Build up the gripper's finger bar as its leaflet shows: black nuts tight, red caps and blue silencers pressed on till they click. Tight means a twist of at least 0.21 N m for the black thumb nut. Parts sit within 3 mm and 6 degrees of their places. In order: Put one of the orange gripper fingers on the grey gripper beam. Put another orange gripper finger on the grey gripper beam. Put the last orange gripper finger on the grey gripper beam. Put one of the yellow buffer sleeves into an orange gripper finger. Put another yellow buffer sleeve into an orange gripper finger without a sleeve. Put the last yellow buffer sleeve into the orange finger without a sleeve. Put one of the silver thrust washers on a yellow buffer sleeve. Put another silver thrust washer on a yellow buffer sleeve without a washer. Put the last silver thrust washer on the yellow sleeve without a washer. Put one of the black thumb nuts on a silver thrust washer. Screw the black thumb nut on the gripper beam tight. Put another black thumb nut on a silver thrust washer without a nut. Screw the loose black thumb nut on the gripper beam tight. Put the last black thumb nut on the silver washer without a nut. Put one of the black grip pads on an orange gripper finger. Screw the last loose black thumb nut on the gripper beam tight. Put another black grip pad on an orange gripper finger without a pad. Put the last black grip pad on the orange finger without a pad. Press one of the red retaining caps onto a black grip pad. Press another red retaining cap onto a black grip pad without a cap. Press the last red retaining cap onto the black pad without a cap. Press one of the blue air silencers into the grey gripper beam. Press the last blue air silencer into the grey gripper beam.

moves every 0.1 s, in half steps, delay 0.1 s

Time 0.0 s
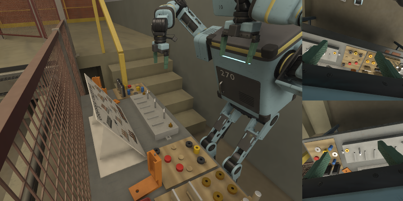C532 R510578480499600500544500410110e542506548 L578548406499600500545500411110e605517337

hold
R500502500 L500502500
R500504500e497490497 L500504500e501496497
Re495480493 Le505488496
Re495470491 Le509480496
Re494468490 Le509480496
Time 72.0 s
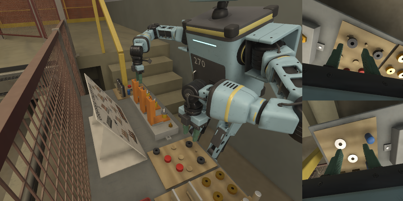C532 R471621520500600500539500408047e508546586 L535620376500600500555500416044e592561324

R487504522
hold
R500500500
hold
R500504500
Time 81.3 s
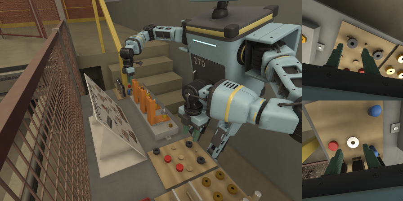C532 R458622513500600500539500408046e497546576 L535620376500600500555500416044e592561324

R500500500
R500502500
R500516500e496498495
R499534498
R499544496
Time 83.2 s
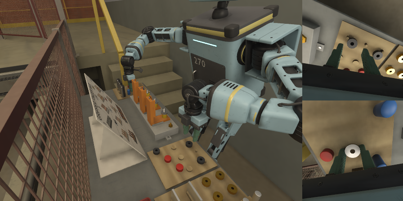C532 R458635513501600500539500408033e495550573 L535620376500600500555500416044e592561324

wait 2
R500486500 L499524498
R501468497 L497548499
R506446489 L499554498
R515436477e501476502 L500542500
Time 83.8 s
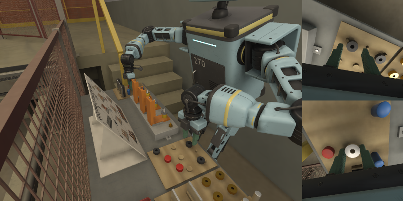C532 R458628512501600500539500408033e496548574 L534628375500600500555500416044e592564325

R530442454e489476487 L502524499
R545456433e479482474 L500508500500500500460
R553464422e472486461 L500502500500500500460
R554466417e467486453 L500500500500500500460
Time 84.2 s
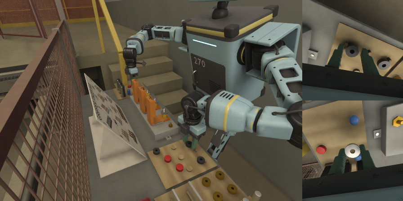C532 R467618499500600500539500408033e492544569 L534631377500600501554501416028e592566325

R555468415e464486445
R559468413500500500500e464486439
R557464414e466482434
R556468416e468482427
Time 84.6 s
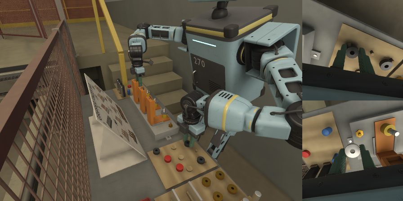C532 R479611481500600500539500408033e484540556 L534631377499600501554501416028e592566325

R550472423
R543478434
R528498457
R515514477
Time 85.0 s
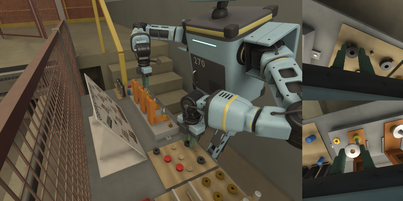C532 R487607467500600500539500408033e480538542 L534631377499600502554502416028e592566325

R505514492
R503506497
hold
hold
hold
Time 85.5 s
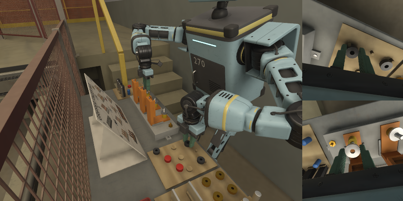C532 R488609466500600500539500408033e479539541 L534631377499600501554502416027e592566325

hold
hold
R501498497
hold
hold
hold
L502500499500500500500
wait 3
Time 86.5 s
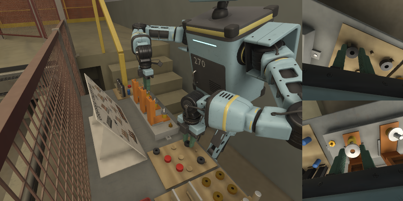C532 R488609466500600500539500408033e479539541 L534631377499600502554502416027e592566325

L500500500500500500500
R502500499
hold
hold
L500500500500500500517
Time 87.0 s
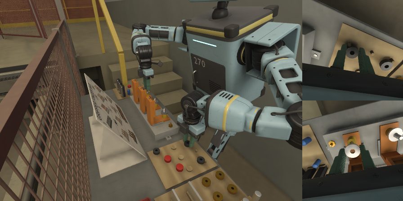C532 R488609466500600500539500408033e479539541 L534631377499600502554502416027e592566325

hold
hold
hold
hold
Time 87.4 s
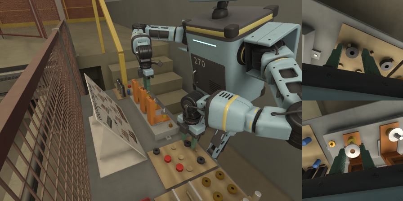C532 R488609466500600500539500408033e479539541 L534631377499600502554502416044e592566325

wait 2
R501504502
R500510504
R500512504
R500510500
R500510500
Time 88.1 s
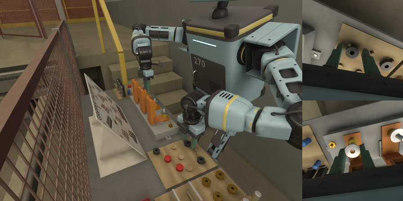C532 R488611467500600500539500408033e479540541 L534631377499600502554502416044e592566325

R500512500
hold
R500504500
hold
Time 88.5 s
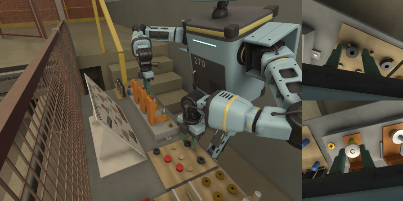C532 R488613466500600500539500408033e479541541 L534631377499600502554502416044e592566325

hold
R500512500
R500524500
R500526500
R500518500
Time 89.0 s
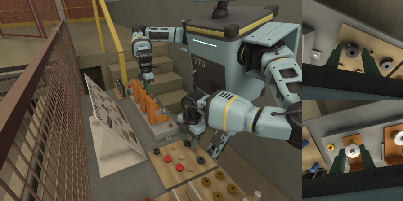C532 R488616466500600500539500408033e479543541 L534631377499600502554502416044e592566325

R500510500
R500504500
hold
hold
R500500500500500500514
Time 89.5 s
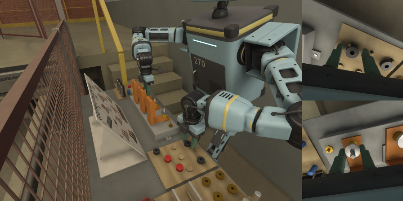C532 R489618466500600500539500408033e479544541 L534631377499600502554502416044e592566325

hold
hold
hold
hold
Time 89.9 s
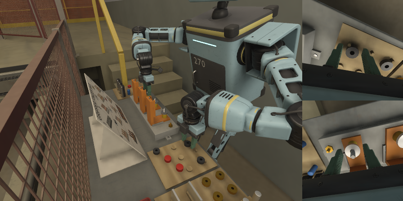C532 R489618466500600500539500408047e479544541 L534631377499600502554502416044e592566325

hold
R500482500 L502482495497500497500
R499460503 L505464492
R494444513 L504450494
R492444529e513466534 L503448497
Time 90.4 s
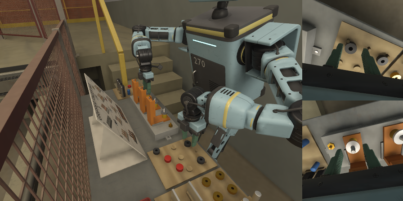C532 R488610468500600500539500408047e480541543 L534625376500600500554500416044e592563325

R482456554 L500464496497500499500
R472474577 L503488492497498497500
R467484594
R465486599
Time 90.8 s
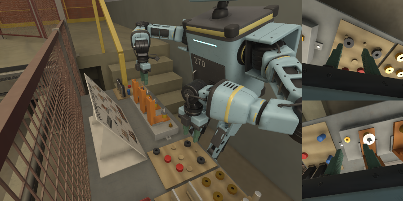C532 R483603483500600500539499408047e487538559 L535620374501600499555498417044e593561324

R466488601
R464488602
R465486604
R466488601
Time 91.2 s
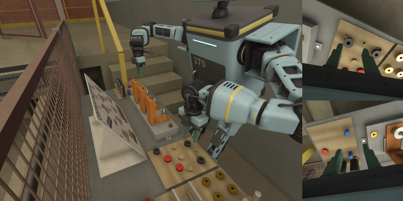C532 R475600505501600499539499408047e500541578 L535620374501600499555498417044e593561324

R466488601
R466488595
R471490575
R481494552
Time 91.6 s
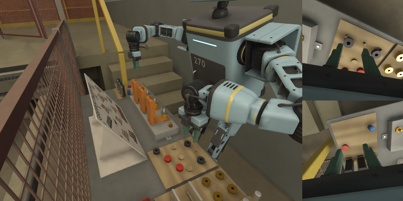C532 R468598525501600499539499408047e512543589 L535620374501600499555498417044e593561324

R491498527
hold
hold
hold
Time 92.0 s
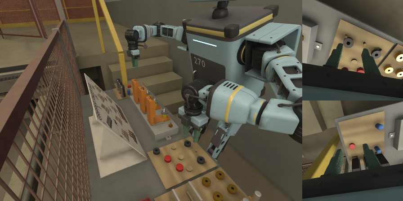C532 R467598529501600500539500408047e514544590 L535620374501600499555498417044e593561324

hold
L495510504500514500500
L490524508503526501500
L490538508503524501500
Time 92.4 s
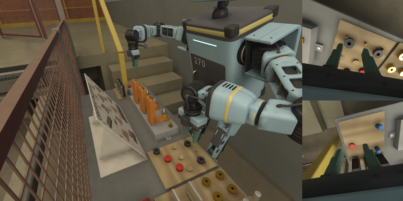C532 R467598529501600500539500408047e514544590 L534623375501600499547499412044e592562325

L494542507501518502500
L498538505500510500500
L498528501500504500500
L500516500
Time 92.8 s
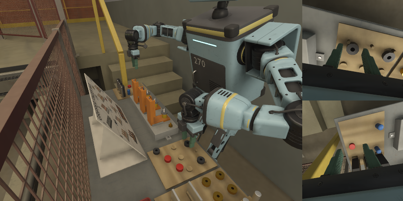C532 R467598529501600500539500408047e514544590 L533631376500600500539499408044e590566326

L502506499
hold
L500500500500500500460
L500500500500500500460
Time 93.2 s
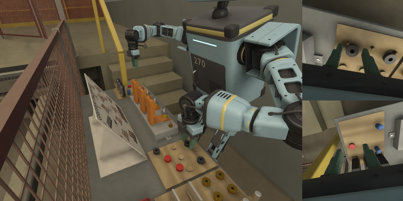C532 R467598529501600500539500408047e514544590 L533631376500600500539499408042e591566326

L500500500500500500460
L501500497500500500472
hold
hold
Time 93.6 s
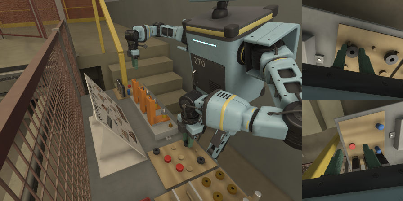C532 R467598529501600500539500408047e514544590 L533631377500600500539501408027e591566326

L500484496
L501464497
L496434506e488468496
L490412519
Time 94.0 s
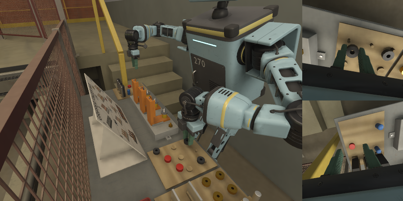C532 R467598528501600500539500408047e514544590 L533624377500600500539500408027e590563325

L480412542
L469426563
L460450580
L453470591
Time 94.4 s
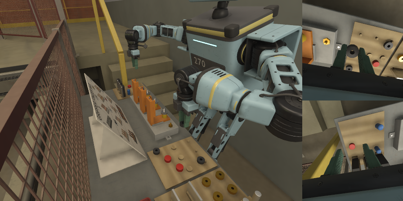C532 R467598529501600500539500408047e514544590 L527608389500600500539500408027e575559329

L454484597e398498558
L453486600e403496565
L453488600e409498571
R500500500 L453490595e419498574
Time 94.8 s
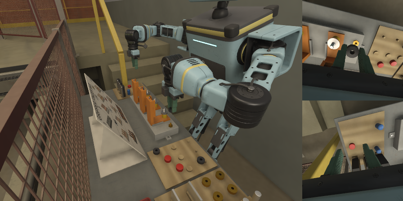C532 R467598529501600500539500408047e514544590 L516604411501600499539499408027e554558344

L453488595
L454488597
L454488599
L454488597
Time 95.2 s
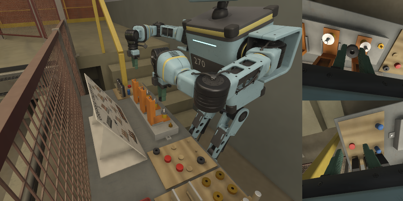C532 R467598529501600500539500408047e513544590 L506602432501600499539499408027e538558362

L453488595
L453488595
L454490597e467482598
L453492595e474480600
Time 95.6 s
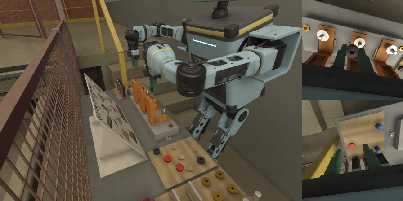C532 R467598529501600500539500408047e513544590 L496600453501600499539499408027e529555384

L461502577
L471518558
L481530535
L492534514
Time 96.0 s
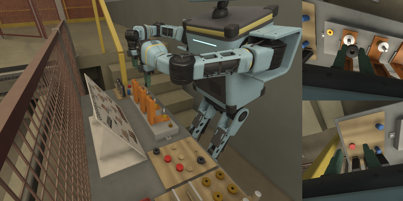C532 R467598529501600500539500408047e514544590 L490602466501600499539499408027e527555399

L497522503
hold
hold
hold
L502504499
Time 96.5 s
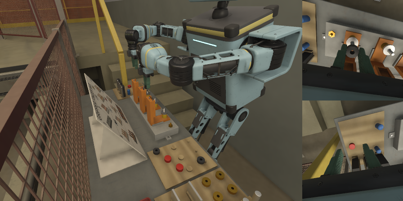C532 R467598529501600500539500408047e514544590 L489605467500600500539500408027e527556399

L504508499
L504510500
L503510501
L500510500
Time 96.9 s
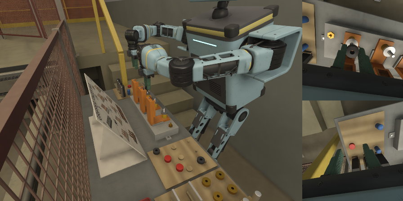C532 R467598529501600500539500408047e514544590 L490607467500600500539500408027e527557399

L500510500
L500510500
L500508500
hold
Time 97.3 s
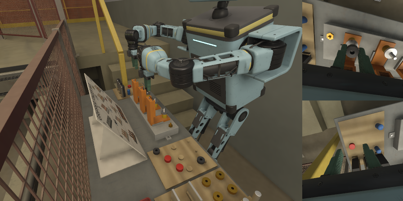C532 R467598529501600500539500408047e514544590 L490609467500600500539500408027e527559399

hold
hold
L500504500
L500508500
L500512500
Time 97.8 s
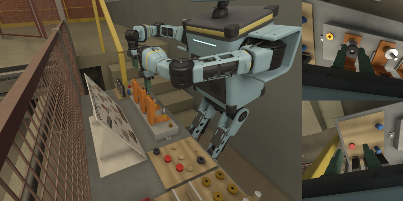C532 R467598529501600500539500408047e514544590 L490610467500600500539500408027e527559399

L500512500
L500512500
L500500500
hold
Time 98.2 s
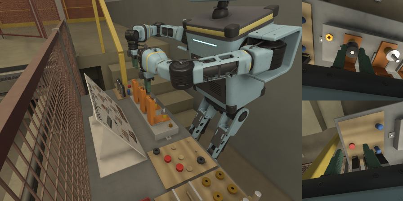C532 R467598529501600500539500408047e514544590 L490611467500600500539500408027e527560399

hold
hold
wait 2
L502500499500500500515
hold
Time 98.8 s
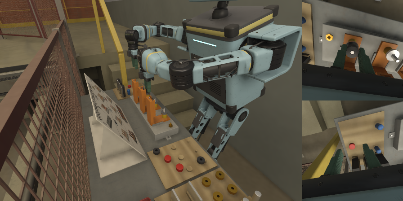C532 R467598529501600500539500408047e514544590 L490611467500600500539500408032e527560399

hold
L499500498
hold
L497500499
L495500498500498500460
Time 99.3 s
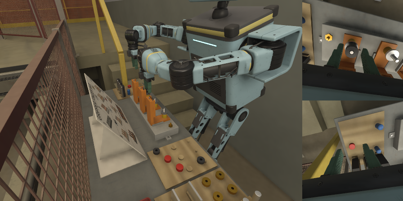C532 R467598529501600500539500408047e514544590 L490611467500600500539500408042e527560399

L495500498500500500460
L497500499500500500460
L499500498498500501472
hold
